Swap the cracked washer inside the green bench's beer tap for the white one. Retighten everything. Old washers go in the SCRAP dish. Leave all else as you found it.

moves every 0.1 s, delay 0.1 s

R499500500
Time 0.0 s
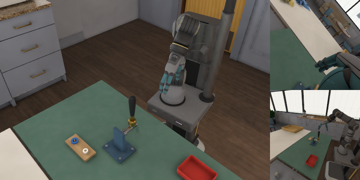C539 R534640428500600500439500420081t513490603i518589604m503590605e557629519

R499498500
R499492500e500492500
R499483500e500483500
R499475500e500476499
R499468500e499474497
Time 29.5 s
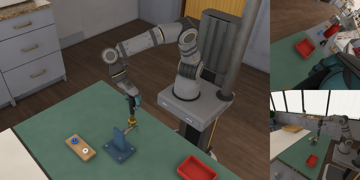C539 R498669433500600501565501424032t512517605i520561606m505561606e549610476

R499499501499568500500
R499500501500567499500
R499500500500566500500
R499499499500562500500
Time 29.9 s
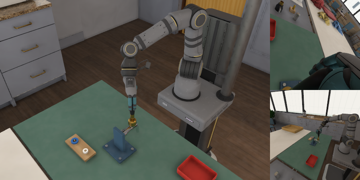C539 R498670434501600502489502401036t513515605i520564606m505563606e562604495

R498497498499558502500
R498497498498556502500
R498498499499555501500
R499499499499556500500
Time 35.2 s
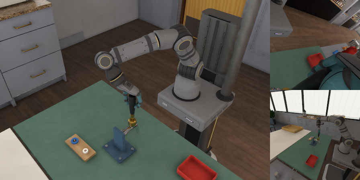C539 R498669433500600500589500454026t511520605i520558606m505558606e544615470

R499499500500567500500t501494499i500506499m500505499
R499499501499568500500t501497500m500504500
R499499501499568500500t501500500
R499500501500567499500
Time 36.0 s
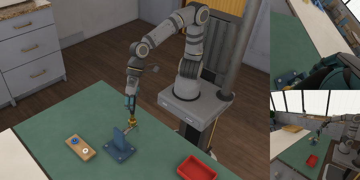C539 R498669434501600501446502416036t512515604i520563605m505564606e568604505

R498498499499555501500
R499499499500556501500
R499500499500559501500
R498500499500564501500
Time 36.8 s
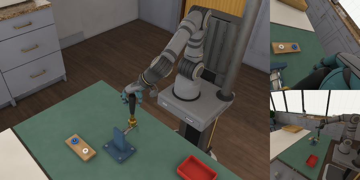C539 R498669434501600500407501536036t512515604i520563605m505564606e566603493

R499501500501568500500t500505500i500495500m500494500
R500501501501567500500i500495500
R500500501501558500500t500504500i500495500m500494500
R500500501501545500500t500504500i500495500m500494500
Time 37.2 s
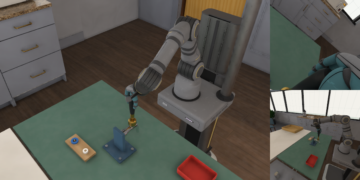C539 R498669433500600500470501596026t513519604i520558605m505558606e549610475

R500500501501527500500i500495500m500494500
R500500501500511500500t500499500i500494500m500497500
R500500500500493500500t501505499i499497499m500497498
R500500500500477500500t502512497i499496498m500495497
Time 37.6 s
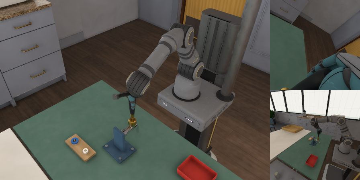C539 R498669434500600500491500600023t512519604i521554606m505555606e547613472

R500499500500459500500t502518495i498494497m500493496
R499499500500445500500i499493498
R499499500500437500500i499491498m500492498
R499498500500433500500
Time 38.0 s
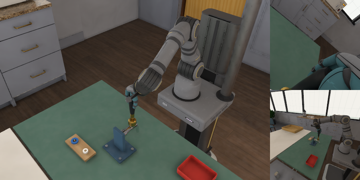C539 R498669433501600500446500584020t513522604i520555605m505554605e552609478

R499498500500432500500m499492497
R500499500500432500500
R500499500499432500500
R500499499499433500500
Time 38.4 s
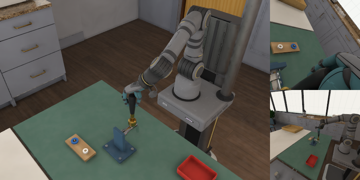C539 R498669434501600501402501518020t513522604i521555606m505554605e566603492

R500498500499436501500
R500498500499441501500
R500498500499444501500
R500499500499446500500t500514497i498490497
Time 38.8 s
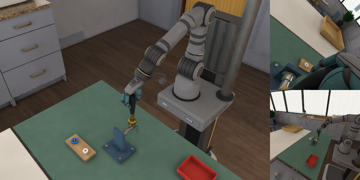C539 R498669434500600501421501439020t513523604i521556606m505555605e572604504

R500499500500445499500
R500499500500442499500
R500499500499437499500
R500499499499433500500
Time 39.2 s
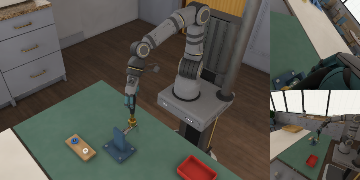C539 R498669434500600502468502405020t513523604i521556606m505555605e567603503

R500498499499431500500
R501498499499431500500
R500497500499431499500
R500498499499431499500
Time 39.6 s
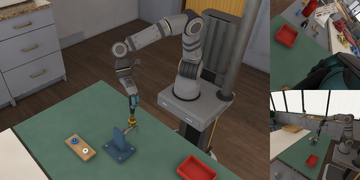C539 R498668433499600501556501417020t512522605i521555606m505555605e553607481

R500498500500432498500e465528457
R500498500500442499500
R500498500500455499500
R500498500500472499500
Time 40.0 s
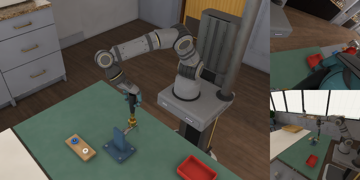C539 R498667433500600500595500469020t512522605i521555605m505555605e544614471

hold
hold
hold
hold
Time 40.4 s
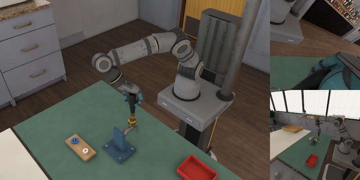C539 R498667433501600500599499486020t512522605i521555605m505555605e542617468

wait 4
R499489501
R499479500e494497512
R500472500500501500500e489495522
R501470500500502500500e484495530
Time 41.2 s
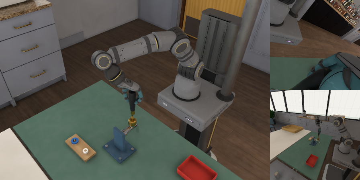C539 R498663433501600500599499486020t512522605i521555605m505555605e541617469

R504472497500508500500t500515495m501493498e488494531
R511479492500517500500e501489526
R519489485500530500500
R526498480499542500500
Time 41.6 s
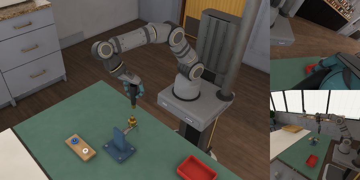C539 R500655432500600501596500473020t511522604i521555605m506555606e537614479

R528505478499551500500
R528511479499556500500
R526517481500558500500t503515496m499492497
R523522483500558500500
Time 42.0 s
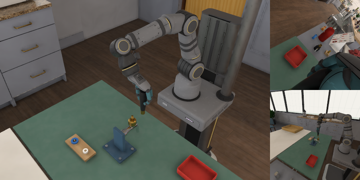C539 R510657424500600501564501423020t511522604i521554605m506555606e551606487

R520526485499558500500
R518529486499558500500
R515533488499558500500
R513536490500558500500
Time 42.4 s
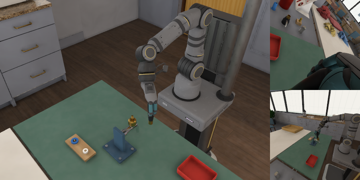C539 R517666419500600501500501400020t512522604i521555605m505555606e568603496

R511537491499555500500e528503499
R509536492499551501500e525504487
R508536493499547501500e523505477
R507534493499544500500e522506469
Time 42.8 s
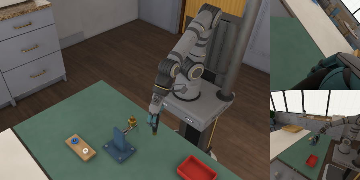C539 R521679416500600501439501421020t512522604i521555605m505555606e578604497

R506533493499543500500e526511461
R505535495499542500500e532517452
R505539496500541500500e535525447
R505542497500535500500
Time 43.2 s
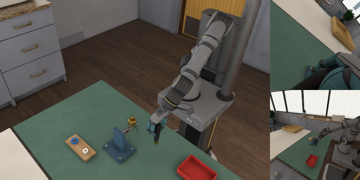C539 R523691414500600500408500461020t512522604i521555605m505555606e587607485

R503540498500523499500
R501533500500512499500
R499523500
R499514500
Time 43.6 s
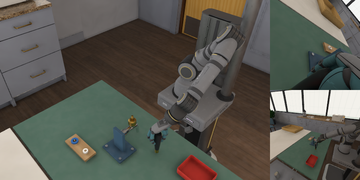C539 R524704413500600500401500487020t512522604i521555605m505555606e595616470

R499507500
hold
Rt503515495i498491497
hold
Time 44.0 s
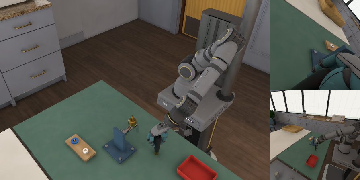C539 R524707413500600500401500487020t512522604i521555605m505555606e595617467

hold
Rt502510497i499494498m500495498
Rt500503500i500499500m500499500
Rt499500500i500501500m500501500
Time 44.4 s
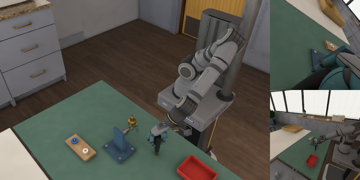C539 R524707413500600500401500487021t513521604i520555605m505554605e595617467

Rt499499500i500502500m500502500
Rt499499500i500502500m500503500
Rt500498500i500502500m500503500
Rt500493500i500507500m500508500
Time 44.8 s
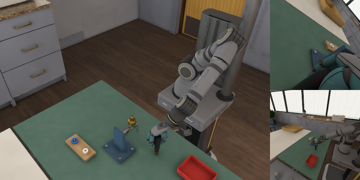C539 R524706413500600500401500487026t512519604i521557605m505557606e595617467

Rt500489500i500512500m500512500
Rt500489500i500512500m500512500
hold
hold
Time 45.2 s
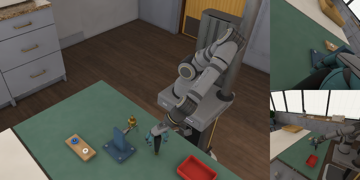C539 R524706413500600500401500487047t512509604i521569606m505569606e595617467

Rt501499500
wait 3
R499499500
hold
hold
R500496500
R499485500
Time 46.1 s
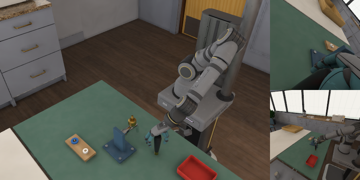C539 R524706413500600500401500487051t513507604i521570606m505571606e595617467

R499471501
R499455501
R498448502500503500500
R494453505500512500500
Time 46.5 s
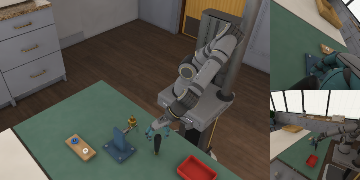C539 R524695413500600500401500487051t513507604i521570606m505571606e595614472

R488462508500525500500
R481471513500540500500
R476476517500551500500e499519462
R474481520501558500500e489523454
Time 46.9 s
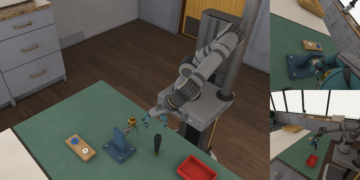C539 R520682417500600500402500520051t513507604i521570606m505571606e596615473

R472484521501560500500
R471488522501561500500
R470492523500561500500
R470498524500561499500
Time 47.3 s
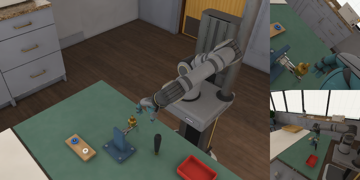C539 R510676424500600500440500580051t513507604i521570606m505571606e590623456

R470503524500558499500
R473508521500551499500
R478517517500541499500
R486531512500526500500e473516489
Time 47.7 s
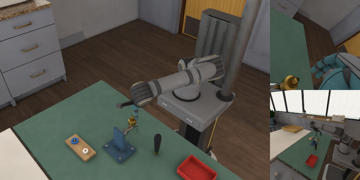C539 R500679432500600500509500600051t513507604i521570606m505571606e569634442

R492542507500514500500t500505500i499496500m500496500
R497542503t500506500i499495500m500495500
R499533501m500495500
R500519501t500505500i500495500m500494500
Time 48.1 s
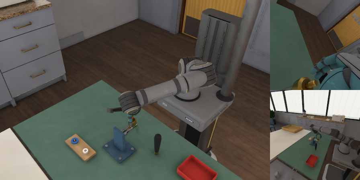C539 R498691433500600500522500598043t513511604i520567606m505567606e566638440

R500508501t500504500i500495500m500494500
Rt500504500i500495500m500494500
Rt500504500i500494500m500494500
Rt500504500i500494500m500494500
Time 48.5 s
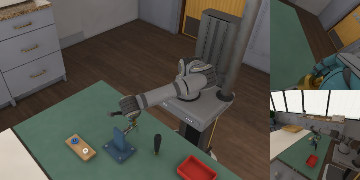C539 R498695433500600500522500598032t513516604i520561606m505560606e566640439

Rt500499500i500494500m500494500
Rt500508499i500496499m500496498
Rt501520495i499491497m500491496
R499500499500499500500t503532489i498486495m499486493
R499500500500495500500t503531489i498485495
